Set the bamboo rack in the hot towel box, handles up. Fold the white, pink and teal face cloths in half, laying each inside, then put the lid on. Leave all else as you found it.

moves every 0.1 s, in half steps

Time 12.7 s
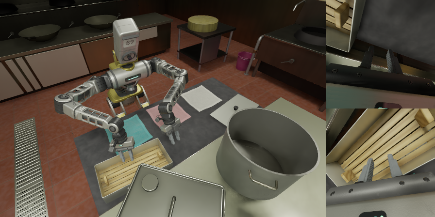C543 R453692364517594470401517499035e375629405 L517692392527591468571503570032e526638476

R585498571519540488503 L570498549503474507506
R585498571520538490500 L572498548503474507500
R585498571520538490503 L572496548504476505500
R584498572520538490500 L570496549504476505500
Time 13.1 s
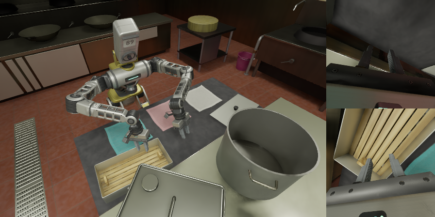C543 R471692379516596479407522529041e390627403 L532691403528593475557504582038e536638485

R585496571519538488503e570490506 L570498549504476505506
R587496570519538488500e574490511 L569498547502476506500
R586496568519540488503e574496513 L569498547502476506503
R585498571520538490500e571500516 L570496549505474507500
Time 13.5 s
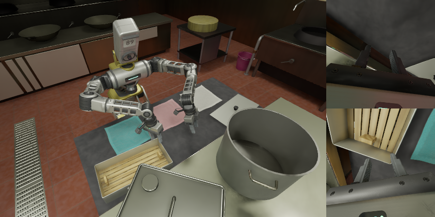C543 R490691394519597487422523558047e406626405 L547691413528594482541505591047e543637493

R585498571520538490503 L570496549504474505503
R587496570519538488500 L568496550504476505500
R586496568519538488503 L568498550502476506503
R586496568519538488500 L569496547502476506500
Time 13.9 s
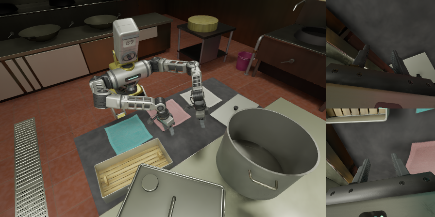C543 R509690409525597495443519580053e422627410 L562690424527596490523504597053e548637501

R587496570520538490503 L569498547504476505503
R587496570520538490500 L569498547504476505500
R586496568519538488503 L568498550502474506503
R586496568519538488500 L568496550502474506500
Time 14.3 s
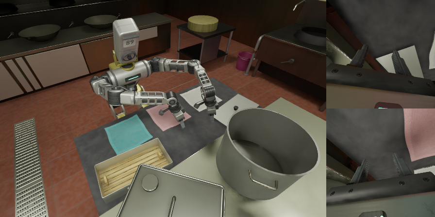C543 R527689424532595501469509595059e437630418 L577689434524597497505502600059e551638507

R584496567519538488500 L567496546504476505500
R571496557516532491500 L557498539504480505500
R554496543510524494500 L543498530502486504500
R531498522505512496500 L522498517501492502500
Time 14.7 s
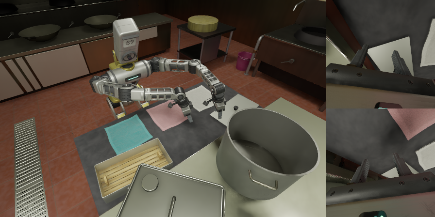C543 R541689436537593503491500600059e448633429 L588689442521598501492500600059e552639509

R509500507501504497500
R499500498
L499500498
B500500501
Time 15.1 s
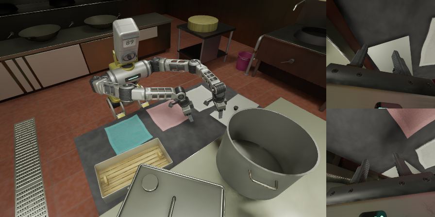C543 R542689436538593503491500600059e449633430 L588689442521598502491500600059e552639509

B499500508
B497500521
R501500502 L502500504 B495500536
R502500504 B494500549
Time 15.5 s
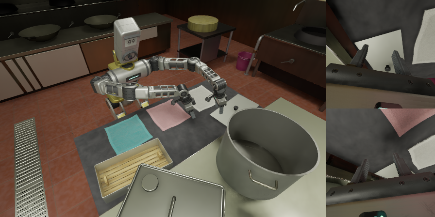C543 R547689446537593506484500599059e453633432 L592689456521598504483500599059e552639517

L502500504 B494500560
R501500502 B493499568
B492499573
B491499573
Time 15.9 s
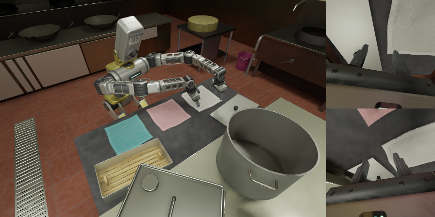C543 R557689473535593513464500593059e468633440 L599689493519598507464500593059e548639544

B492500570
R500500500 L500500500 B493500564
B494500556
B495500544
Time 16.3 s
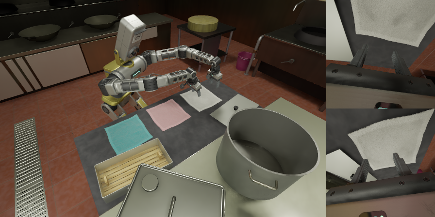C543 R560689497533593519449501586059e479633452 L599689523518598510449500586059e538639568

L499500498 B497500530
R501500497 L500500496 B498500514
R500500496 L500500494
hold
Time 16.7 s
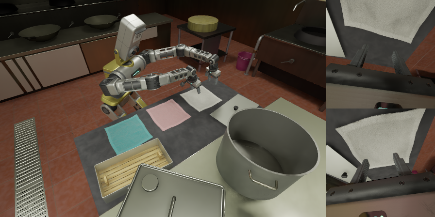C543 R561689505532593521444501583059e482633455 L598689533517598511444500583059e534639575

hold
hold
hold
R491520499 L495518498
R480540499500502500500 L492540497500502500500
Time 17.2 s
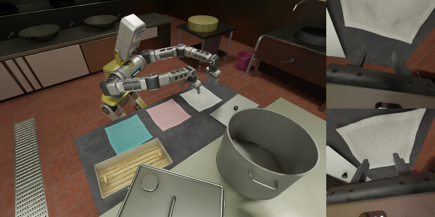C543 R560690505532593521444501583059e482633454 L597690533517598512444500583059e535639575

R473558498500504500500 L490560496
R470564500 L487566495500504500500
R472558501500502500500 L487558495
R478542500500502500500 L490542497
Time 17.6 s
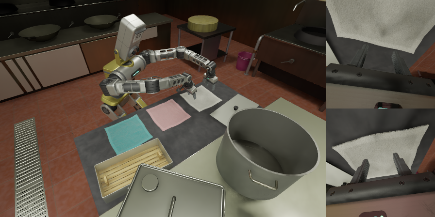C543 R555701505532593520446501584059e482636449 L595702532517598512446500584059e535645577

R489522500 L495522498
hold
hold
hold
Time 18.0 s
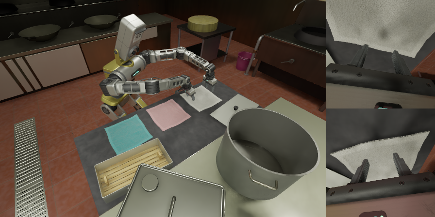C543 R553705505532592520446501584059e482636448 L594706531518598511446500584059e535646577

R498518501 L501518502500502500500
R498534501 L501536502
R499540503501502502500 L502542504
R500534500 L503532501
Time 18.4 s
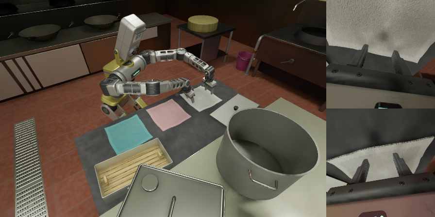C543 R552712505532593520447500585059e482639449 L595712532518598511447500585059e535648577

R498528501 L501528502
R500524500500500500490 L500524500500500500490
R500514500 L500516500
R500512500500500500490 L500512500500500500490
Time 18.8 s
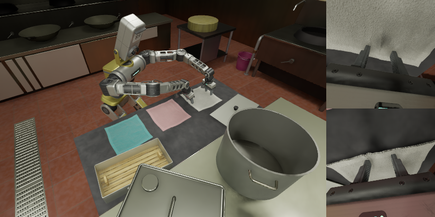C543 R552715505533592520447500585040e483642449 L595715532518598511447500585048e535650576

R500514500500500500490 L500512500500500500490
R499514498498500501490 L500514500501500502490
R499516498499500503490 L500514500501500502490
R499516498499500503490 L500514500500500500490
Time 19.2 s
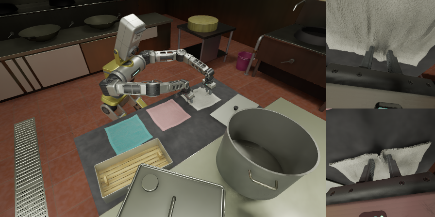C543 R552715505533592520447500585031e483642449 L595715532518598511447500585029e535650576

R501516497499500503490 L499514503500502500490
R499514498499500503490 L499514503501502502490
R499514498499500503490 L501512502501500502490
R499512498498500501490 L500512500501500502490
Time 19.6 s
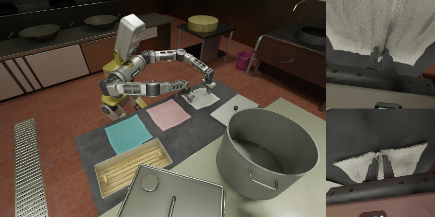C543 R552715505533592520447500585010e483642449 L595715532518598511447500585011e535650576

R499512498498500501494 L501512502501500502494
R499512498499498503495 L501512502501500502495
L501512502
hold
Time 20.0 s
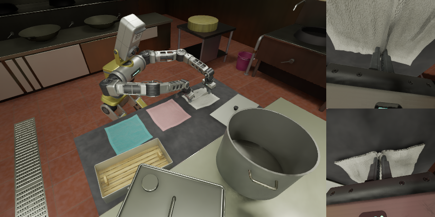C543 R552715505533592521446500584006e483642449 L595715532518598511447500585005e535650576

R499508498 L501506502
R499482498 L501482502498500501490
R499450498 L501450502
R500414500500502500490 L501412502
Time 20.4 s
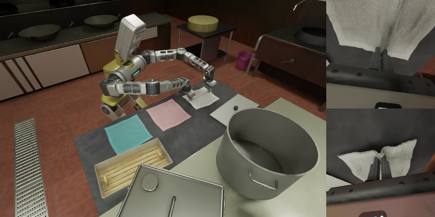C543 R553710505532593520447500585006e482639449 L595711532518598510447501585004e535648577

R498394501 L500392500
R500388500 L500388500
R499390498 L497392499
R496398491498498501500 L493398494501498502500
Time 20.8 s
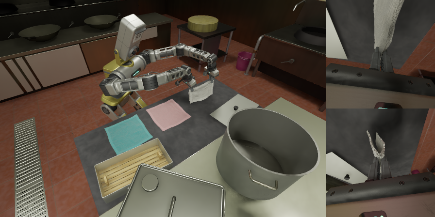C543 R552684505532593520447500585005e479628448 L594685532518598510447501585004e534639577

R491408482497496503500 L488408487499496503500
R484426467495494504500 L476424473495494504500
R478442451492490506500 L464442461493490505500
R467462431489486509500e474472463 L449462445490486508500
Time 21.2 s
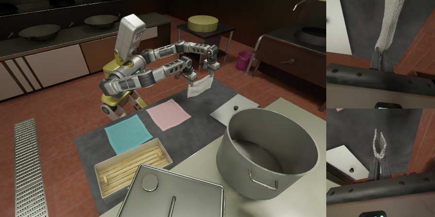C543 R549670498529594518443502582005e476620445 L590670526515599508443502582004e533631574

R461478416487484510500 L438478434487484510500e499484483
R457490405485482511500 L430488425486482512500
R452496399484480513500 L426494420484480513500
R450498395484480513500 L423498419484480513500
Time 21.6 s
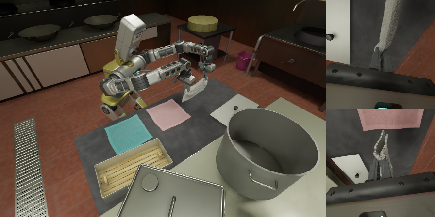C543 R538667476518598510432505573005e469617433 L573667509505600498432505573004e533629570

R452496394484480513500 L423498419484480513500
R452496394484478513500 L423496419484478513500
R453498396484478513500 L425496418483478511500
R451498397484480513500 L425496418483480511500
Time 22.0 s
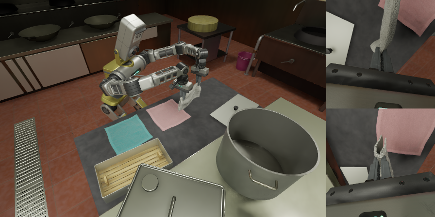C543 R528666453508600501421506561005e460617422 L557666491498599486421507561004e533630565

R451496397483480511500e459492463 L425496418482480514500
R452496394483480511500 L425494418482480514500e498496468
R453494396484480513500 L427494418484478513500
R452496394482480514500 L427494418484478513500
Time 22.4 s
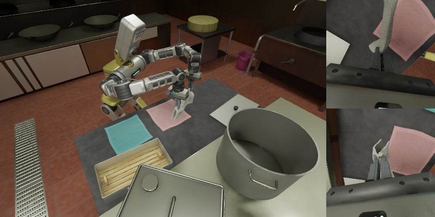C543 R518665431500599490413505549005e451616413 L541665473491596474413505548004e533630558

R456496397483480511500 L429494421484480513500
R462496412485482511500 L438494434487484510500
R470496432489486509500 L455496449490486506500
R482498462492492506500 L479498474
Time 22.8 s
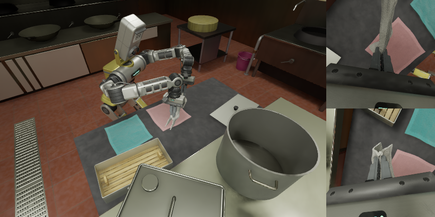C543 R510664414495598481408503538005e444617408 L528664460488593464408503539004e532630550

L496500495498496501500
hold
R501502497
B500500499
